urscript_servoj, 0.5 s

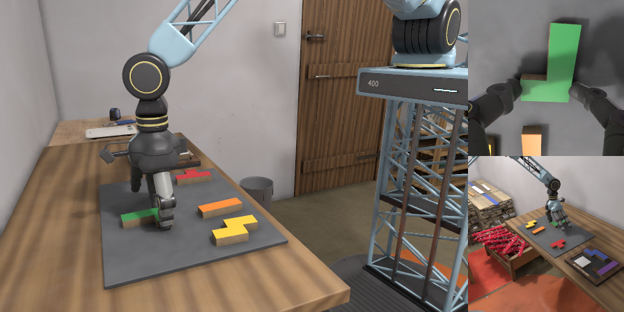R joints -14 59 -23 83 28 43 73, 828 -25 35, -1 -3 -100, -6 -100 3, 57, tips 0 -42 176, 30 121 161, 0 39 178, -30 120 161. Torso joints 579. Camera 989 606 357, -45 -84 -31, -88 48 -2
servoj([-0.2358, 1.0344, -0.4085, 1.4565, 0.4813, 0.7553, 1.2822])
rq_move(160)
set_thumb([0.000, -0.042, 0.176])
set_index([0.030, 0.121, 0.161])
set_middle([0.000, 0.039, 0.178])
set_ring([-0.030, 0.120, 0.161])
set_torso([0.579])

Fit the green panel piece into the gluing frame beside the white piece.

servoj([-0.2405, 1.0142, -0.4154, 1.4609, 0.4742, 0.7714, 1.2866])
rq_move(186)
set_thumb([0.000, -0.018, 0.170])
set_index([0.030, 0.105, 0.171])
set_middle([0.000, 0.004, 0.167])
set_ring([-0.030, 0.105, 0.171])
